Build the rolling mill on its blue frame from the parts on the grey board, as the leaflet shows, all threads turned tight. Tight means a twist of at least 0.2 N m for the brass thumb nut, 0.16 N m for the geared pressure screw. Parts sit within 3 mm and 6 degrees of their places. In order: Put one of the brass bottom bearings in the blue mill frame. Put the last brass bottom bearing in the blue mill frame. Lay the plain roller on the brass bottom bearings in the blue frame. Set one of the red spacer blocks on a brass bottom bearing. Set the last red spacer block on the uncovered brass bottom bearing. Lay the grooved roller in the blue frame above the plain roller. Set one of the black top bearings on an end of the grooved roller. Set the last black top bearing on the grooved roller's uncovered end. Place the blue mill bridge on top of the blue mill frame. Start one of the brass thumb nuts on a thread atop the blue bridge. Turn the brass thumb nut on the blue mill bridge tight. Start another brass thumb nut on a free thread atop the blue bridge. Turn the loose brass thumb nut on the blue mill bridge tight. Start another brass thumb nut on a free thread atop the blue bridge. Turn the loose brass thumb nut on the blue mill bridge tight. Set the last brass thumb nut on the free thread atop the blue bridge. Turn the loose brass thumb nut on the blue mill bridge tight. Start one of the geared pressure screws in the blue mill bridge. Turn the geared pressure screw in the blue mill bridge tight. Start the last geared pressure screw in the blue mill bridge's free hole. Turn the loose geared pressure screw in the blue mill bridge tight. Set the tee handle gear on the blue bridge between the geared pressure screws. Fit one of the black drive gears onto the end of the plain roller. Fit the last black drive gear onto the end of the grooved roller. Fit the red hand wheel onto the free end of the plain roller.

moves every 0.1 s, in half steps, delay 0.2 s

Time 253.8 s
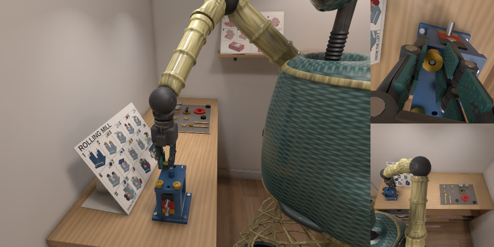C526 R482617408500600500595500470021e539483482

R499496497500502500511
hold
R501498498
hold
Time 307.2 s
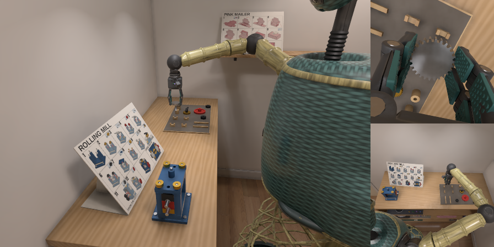C526 R484612546500600500401500486049e600534580

R498484373500438500500
R500484374500440500500
R501484372498440499500
R499482371498438499500e443496475
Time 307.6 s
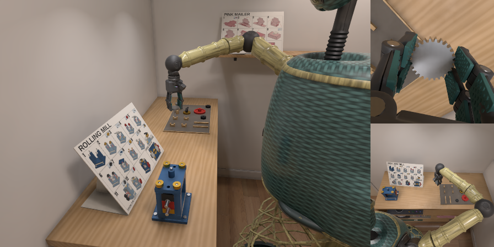C526 R485610522500600501415500448049e591530576

R498484373500438500500
R497484375500440500500
R498484373498440499500
R501484372498438499500
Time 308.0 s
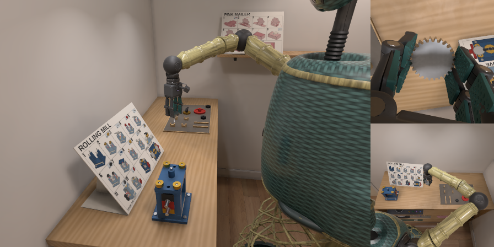C526 R484606494500600501448501415049e577528569

R500484374498438499500
R500484374498440499500
R500486374500440500500
R499484376500440500500
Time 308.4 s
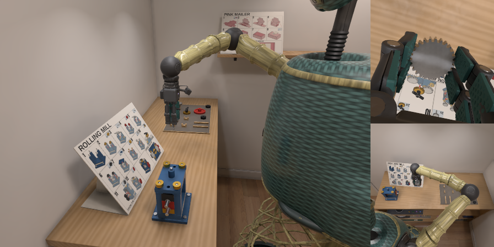C526 R485602463500600500498500400049e561526558

R499482376500440500500
R499484376497440501500
R500484374497440501500e427510426
R500484374500440500500
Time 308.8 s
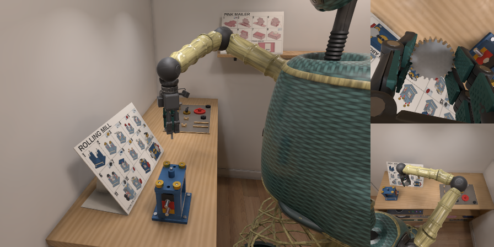C526 R485599435500600500543500410049e544525542

R499484376500440500500
R502484375498440499500
R501482377498442499500
R500486378499450502500
